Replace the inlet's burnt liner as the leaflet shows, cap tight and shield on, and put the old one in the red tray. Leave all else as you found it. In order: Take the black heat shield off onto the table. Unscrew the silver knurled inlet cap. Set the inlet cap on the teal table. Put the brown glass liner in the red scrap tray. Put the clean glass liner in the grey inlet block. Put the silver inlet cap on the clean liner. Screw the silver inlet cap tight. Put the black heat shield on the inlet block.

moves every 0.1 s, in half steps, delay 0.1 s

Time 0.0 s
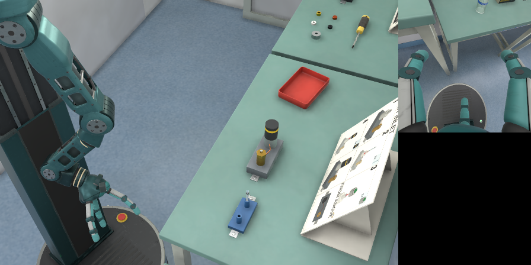C548 R414824450542569441410526466148t500416653i573542653m427542653e417738482

hold
R499496493500498500500t500506500i495497500m505497500
R497486480501496498500t500512500i490494500m510494500
R496478466501492498500t500511500i490494500m510494500
R499470459501490498500t500509500i491495500m509495500
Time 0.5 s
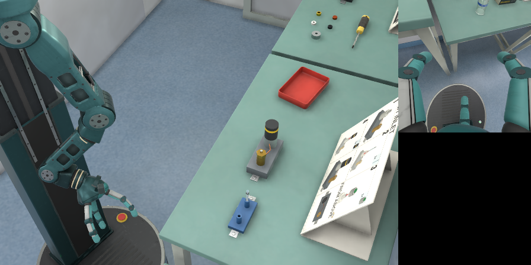C548 R414822447544569442411526464133t500425653i565538653m435538653e416738487

R502464451499490497500t500506500i491495500m509495500
R505458444498490499500t500505500i491495500m509495500
R511454435497488501500t500505500i491495500m509495500
R518448429499488502500t500507500i491495500m509495500
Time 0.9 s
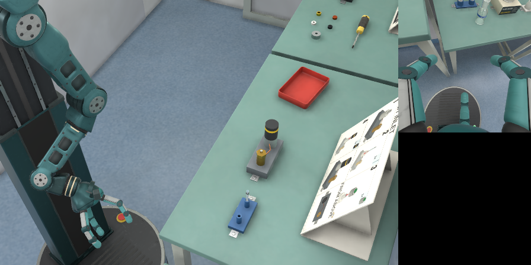C548 R415813435549569447414527456109t500434653i553531653m447531653e404739501

R523442427499488504500t500508500i490494500m510494500
R529438428497488507500t500508500i490494500m510494500
R536436428496488509500t500508500i490494500m510494500
R543432431496488511500t500508500i496498500m504498500
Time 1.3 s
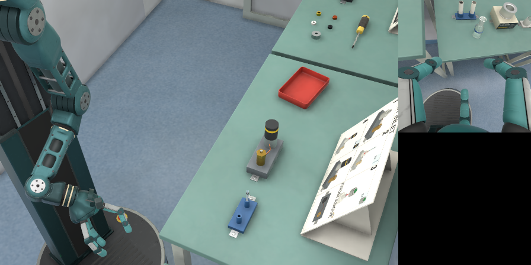C548 R422801421550572452417522448084t500444653i541524653m459524653e393740500

R547432433494488515500t500508500i495497500m505497500
R550432436493488517500t500509500
R550434440495490517500t500503499i494497499m506497499
R550438447495492517500t500515497i479488494m521488494
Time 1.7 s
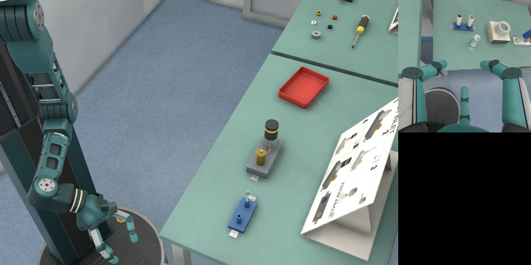C548 R430788409545576453420512441071t500453653i537521653m463521653e388742493

R547442452494492519500t500504500i501500500m499500500
R543446457494492519500
R538454466493494517500
R533462472495494513500
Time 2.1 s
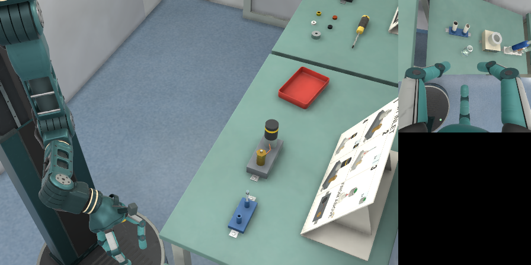C548 R440776399537580452422498437063t500459652i534520652m466520652e388743479

R523472481496496509500
R510486491
hold
R500500500500500500500
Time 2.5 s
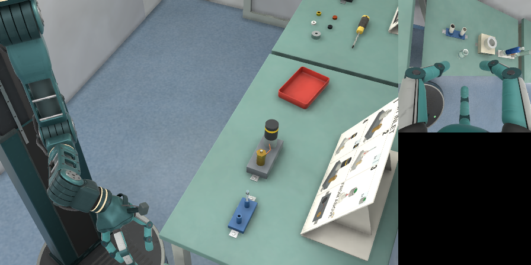C548 R444772395533581451424492436068t500458653i537521653m463521653e390743472

R500500500
hold
B500500502
B500500508
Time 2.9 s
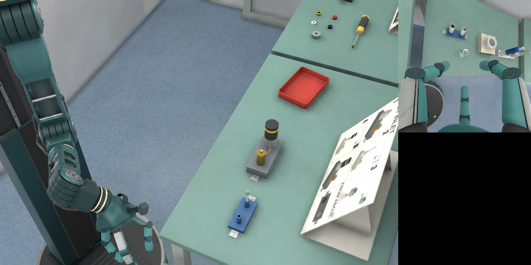C548 R444772396533581451424492435068t500458653i537521653m463521653e390743472

B500500517
B500500527
B500500537
R502500501 B500500546
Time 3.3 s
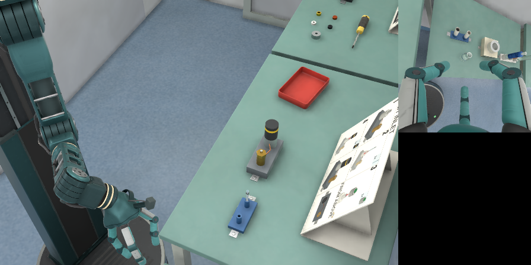C548 R450772401537581454429492430068t500458653i537521653m463521653e392743473

B500500554
R501500503 B500500561
B500500568
B500500573
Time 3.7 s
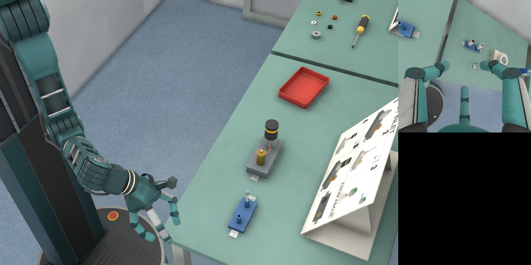C548 R466772416544581461442492419068t500458653i537521653m463521653e395743477

R502500501500498500500 B500500577
B500500580
B500500583
B500500584
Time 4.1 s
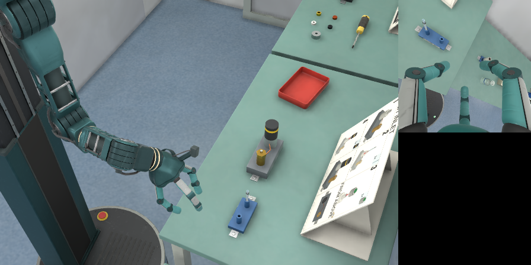C548 R479772437551581471461492408068t500458653i537521653m463521653e397743481

B500500584
B500500582
B500500579
B500500575
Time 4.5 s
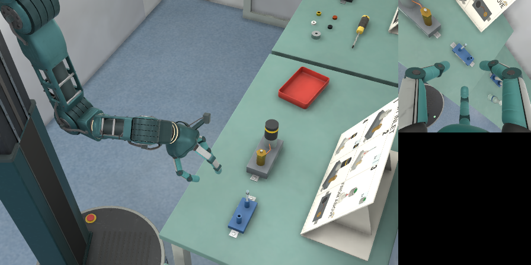C548 R490772464557581484484492402068t500458653i537521653m463521653e400743487

B500500571
B500500565
B500500558
B500500550
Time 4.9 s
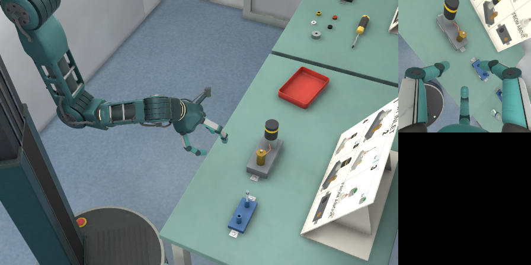C548 R493772488559581496504492400068t500458653i537521653m463521653e400743493

R499498497 B500500541
B500500532
R501500498 B500500523
B500500513
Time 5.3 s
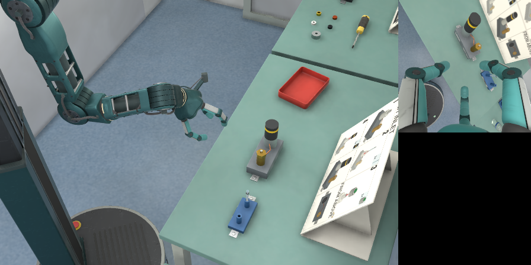C548 R493772503559581503516492402068t500458653i537521653m463521653e400743497

R501500498500502500500 B503500505
B514500500
B529500499
B542500499
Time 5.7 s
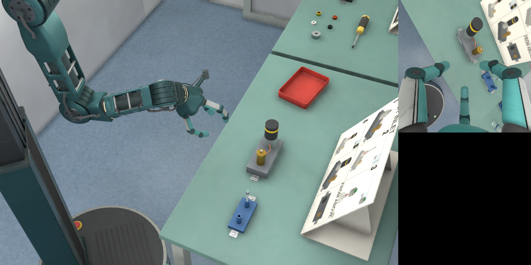C548 R497771505559580503516492402068t500458653i537521653m463521653e405743499

B548500500
B545500500
B534500500
B518500499
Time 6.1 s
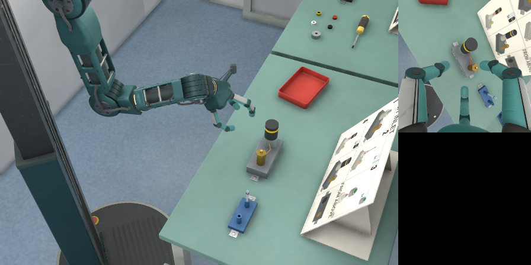C548 R516773510558581503516492402068t500458653i537521653m463521653e419743503

hold
hold
hold
hold
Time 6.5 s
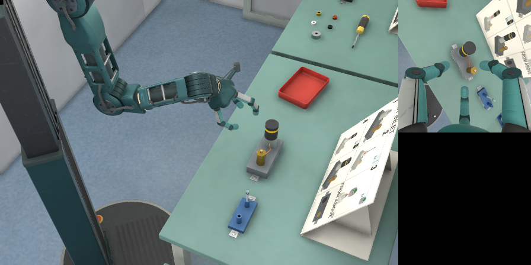C548 R516771510559581503516492402068t500458653i537521653m463521653e424743504

hold
hold
hold
hold
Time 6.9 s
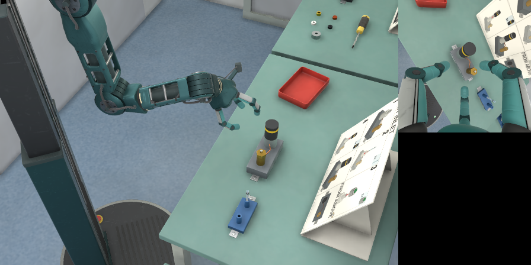C548 R517772511559581503516492402068t500458653i537521653m463521653e424743504

hold
hold
R507502503501500498500
R512500503500500496500
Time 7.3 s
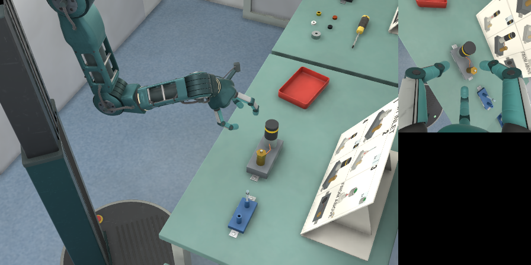C548 R517772511559580503516492402068t500458653i537521653m463521653e424743504

R517498505500498494500
R524496505499498491500
R528496505500498489500
R532496506499498491500
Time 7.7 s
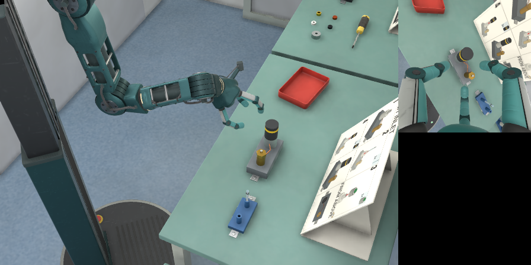C548 R522771512564577504517491402068t500458653i537521653m463521653e425743504

R536498508500498494500
R537498509500498496500
R535500510498498499500
R535500510495498502500
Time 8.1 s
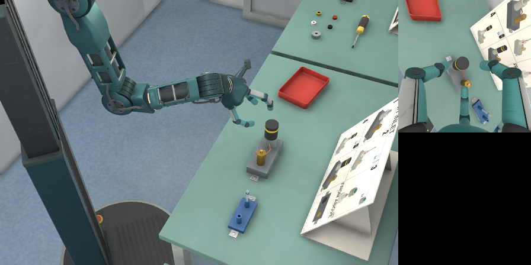C548 R529771513566575504518490402068t500458653i537521653m463521653e429742504

R533504509491502507500
R529506508485504511500
R525508508480504518500
R523510507477506521500
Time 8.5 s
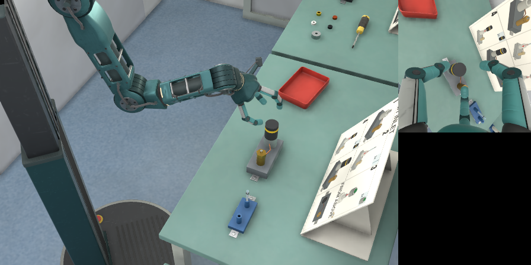C548 R536772515560580495517481403068t500458653i537521653m463521653e441739504

R517508505481506516500
R509504504487504510500
hold
hold
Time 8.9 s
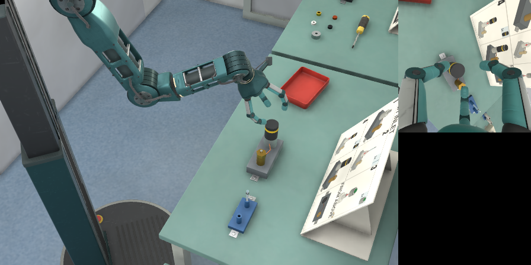C548 R538774515552584485516473405068t500458653i537521653m463521653e446738506

hold
hold
R503508499502500505500t500503500i497498500m503498500
R503518497503500510500t500505499i494497499m506497499
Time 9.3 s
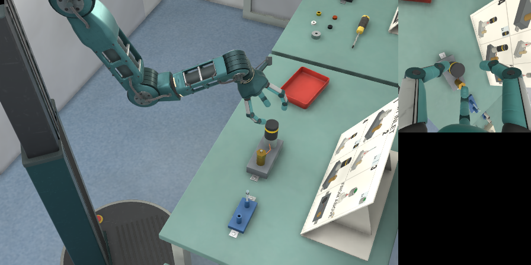C548 R538774515552584485516473405068t500458653i537521653m463521653e447737506

R507534494506502517500t500516496i480488494m520488494
R506548491507502525500t500504499i495497499m505497499
R506550491507500525500t500496501i504502501m496502501
R505548493505500519500t500492502
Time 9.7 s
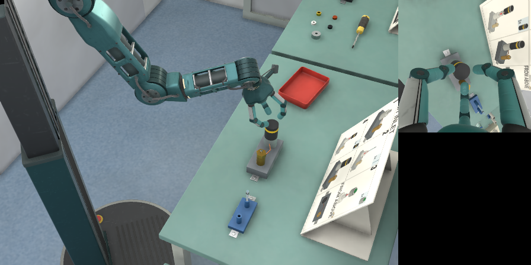C548 R539782514540591488519479404043t500468651i525514650m475515650e452735505

R503540497504500512500
R501530498
R500520500
R500512500
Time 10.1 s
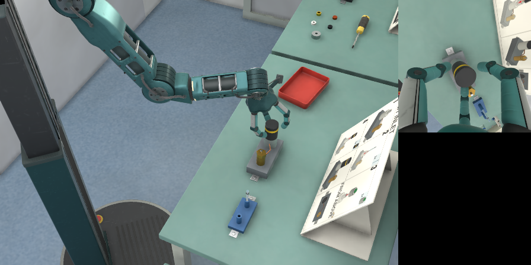C548 R539790514533594490520483404059t500462652i532519652m467519652e458732504

R500506500
hold
hold
hold
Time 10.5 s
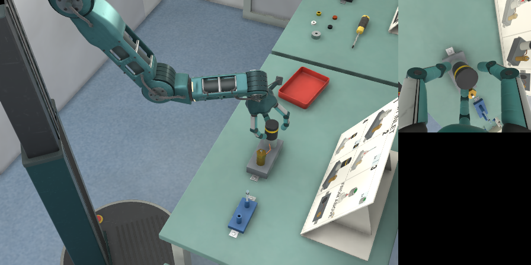C548 R539791514533594490520483404059t500462652i533519652m467519652e458732504

Rt500502500i498499500m502499500
Rt500504500i496498500m504498500
Rt500504500
Rt500504500i496498500m504498500
Rt500504500i496498500m504498500
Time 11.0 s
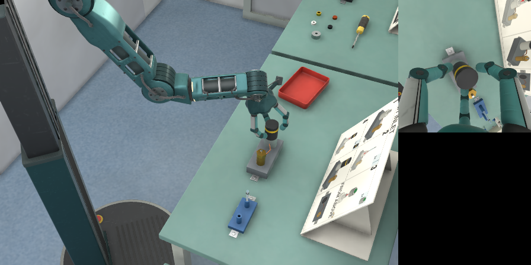C548 R539791514533594490520483404050t500466652i529517652m471517652e458732504

Rt500504500
Rt500504500i496498500m504498500
Rt500504500i496498500m503498500
Rt500504500m504498500
Rt500504500i501500500m499500500
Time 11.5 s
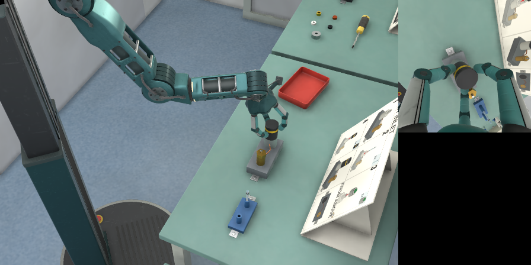C548 R539791514533594490520483404040t500472652i525514653m475514653e458732504

Rt500503499i495497498m504497498
Rt500507497i490494496m510494496
R500498500t500510496i485491494m515492494
R500490500
R500480500i487493495
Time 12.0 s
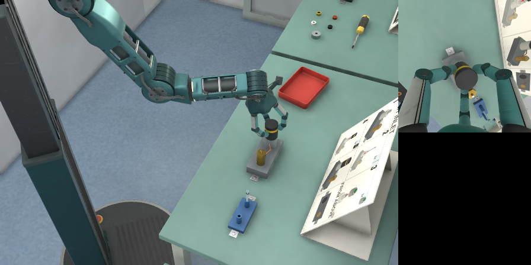C548 R539791514533594490520483404038t500473652i523513652m476514652e458732504

R500464500
R500452500
R500446500
R494450500
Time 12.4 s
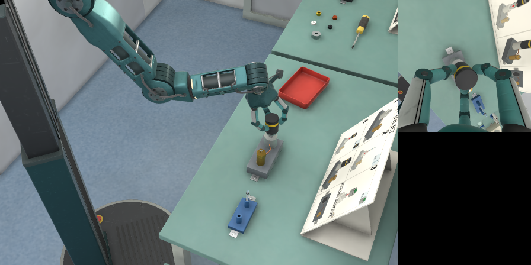C548 R539783514533594490520483404037t500473652i523513652m476514652e458732504

R473464502
R446482506500498500500
R418498510500496500500
R400506512500494500500
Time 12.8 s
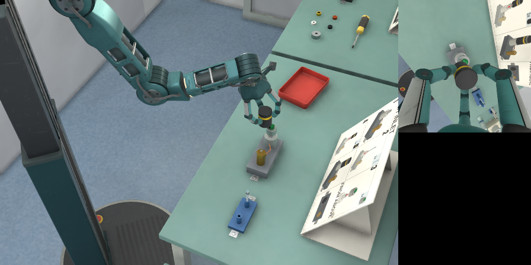C548 R531776514533594491521483404037t500473652i523513652m476514652e454734505

R399514511499494502500
R406522509499494502500
R426538507
R448554505
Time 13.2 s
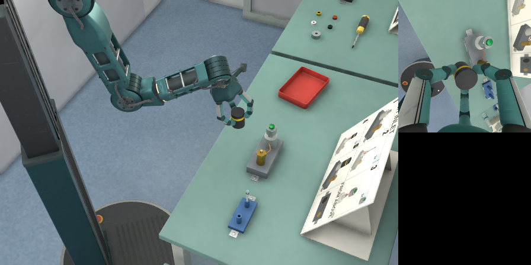C548 R509781517533594492526483405037t500473652i523513652m476514652e431742506

R473572504500498500500
R487584501
R496588500
R500582500
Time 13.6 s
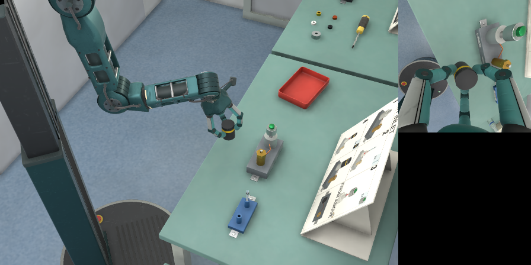C548 R505798517533594492526483405037t500473652i523513652m476514652e425743506

R500562500
R500540500
R500522500
R500512500
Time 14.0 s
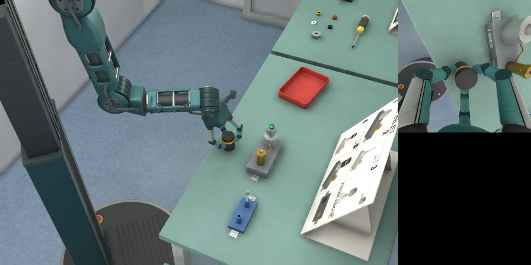C548 R505808517533594492526483405037t500473652i523513652m476514652e425743506

hold
hold
hold
Rt500505498i494497498m507496498
Rt500501500i499500500m501500500
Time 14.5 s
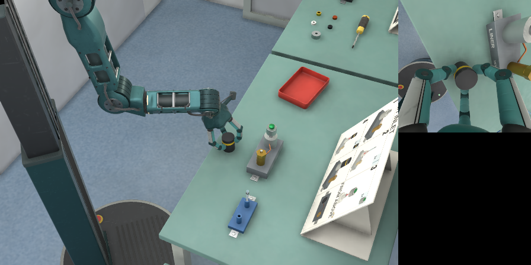C548 R505809517533594492526483405037t500473652i523513652m476514652e425743506

Rt500499500i501500500m499500500
Rt500498500i501501500m499501500
Rt500498500i501501500m498501500
Rt500497500i502501500m498501500
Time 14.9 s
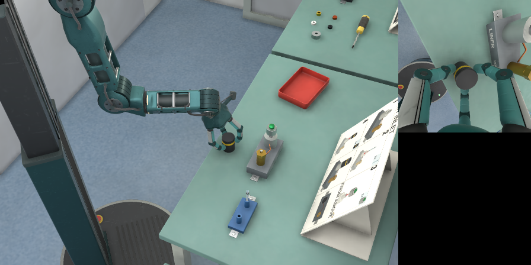C548 R505809517533594492526483405042t500471652i525515652m474515652e425743506

Rt500494500i505503500m495503500
Rt500494500i505503500
hold
Rm498501500
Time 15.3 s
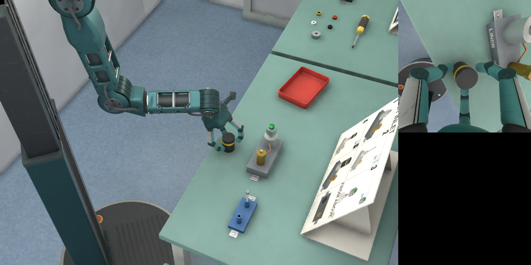C548 R505809517533594492526483405054t500464652i530518652m470518652e425743506

R498496499
R497488501
R499472502502502501500
R500454500502504501500
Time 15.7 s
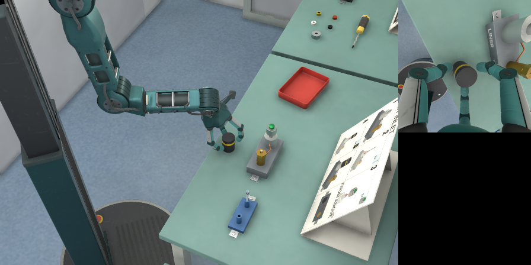C548 R505806517533594493526483405055t500464652i531518652m469518652e425743506

R512436498505516504500
R529424497511536511500
R545420495517556516500
R554428494519566518500
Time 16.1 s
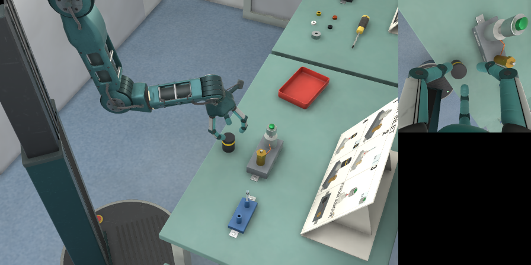C548 R510791517525596492503491400055t500464652i531518652m469518652e431742505

R558444495516570519500
R558462495512572518500
R556478495510574519500
R554492494507574520500
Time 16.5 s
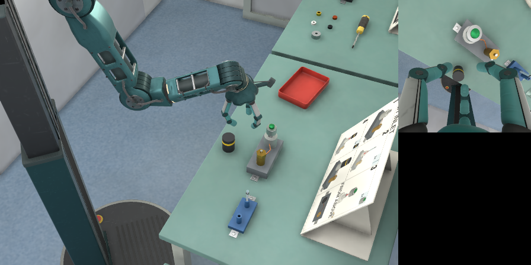C548 R522782515507600493453498412055t500464652i531518652m469518652e444738505

R556498495503574519500
R556500495500572517500
R556500495495572517500
R553500496493568517500
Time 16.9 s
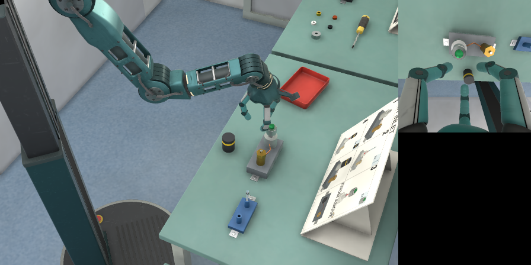C548 R532782514492600495419490442055t500464652i531518652m469518652e455734506

R544498498492556514500
R529498497494538510500
R516500498496522505500
R504500500
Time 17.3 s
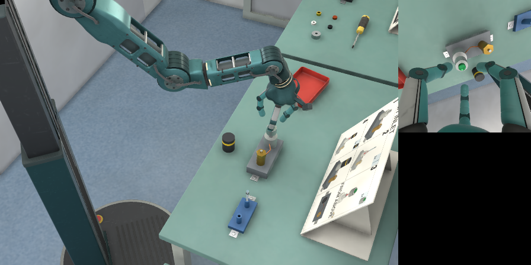C548 R540782513480598495405479475055t500464652i531518652m469518652e468726508

hold
hold
hold
R500506500t500505500i496498500m504498500
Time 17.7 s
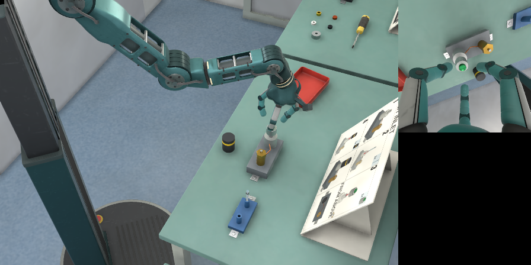C548 R540782513480598495405479477055t500464652i531518652m469518652e469725509

R500512500t500503499i496497499m504497499
R500522500t500501500i499499500m501499500
R500530500t500501500i498499500m502499500
R498534499t500506499i494496498m506496498
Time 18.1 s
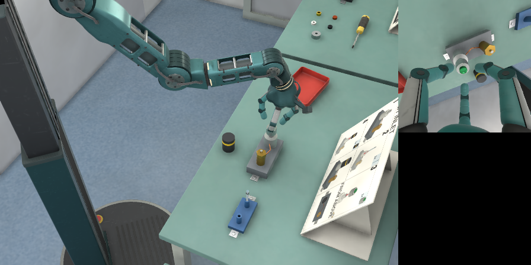C548 R540786513480598495405479477049t500467652i528516652m472516652e469725509

R498534499t500500501i499500500m501500500
R500526500t500504499i495497499m505497499
R500516500t500499500i502501501m498501501
Rt500499500i502501501
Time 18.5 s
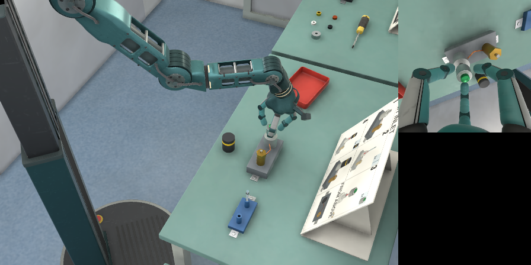C548 R540792513480598495405479477040t500470652i524514651m475514651e469725509

Rt500498501
R500500500
hold
Rt500503500i498499500m502499500
Rt500505500i496498500m504498500
Rt500505500
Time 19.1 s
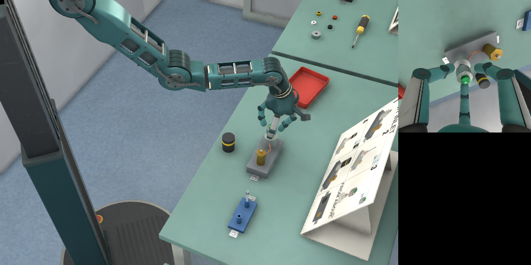C548 R540792513480598495405479477044t500469653i526515652m474515652e469725509

Rt500505500i496498500m504498500
Rt500505500i496498500m504498500
Rt500505500i496498500
Rt500501500i496498500m504498500
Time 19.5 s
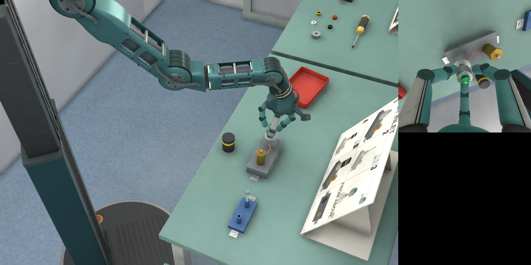C548 R540792513480598495405479477032t500476653i521512652m479512652e469725509

Rt500499499i496498500m504498500
Rt500502499i499499499m501500500
Rt500513495i487493493m512493494
Rt500522490i476486485m524486485
Rt500527486i469482478m531482478
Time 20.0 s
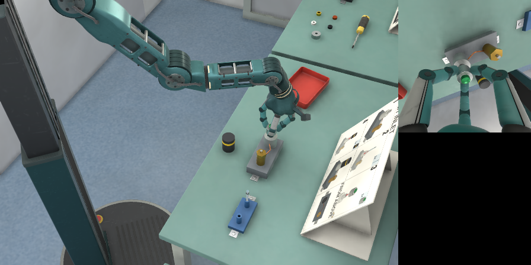C548 R540792513480598495405479477026t500478652i518511652m481511652e469725509

R500500500500498500500
R499498502500478500500
R499498502500452500500
R497498501500424500500
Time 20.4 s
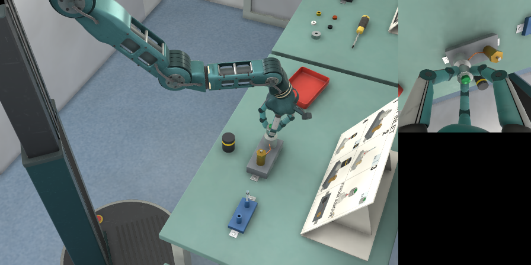C548 R540793513481598492410480462025t500479652i518510651m482511651e469725508

R497498503499404502500
R497498503499394502500
R496498500502392501500
R496498500502392501500
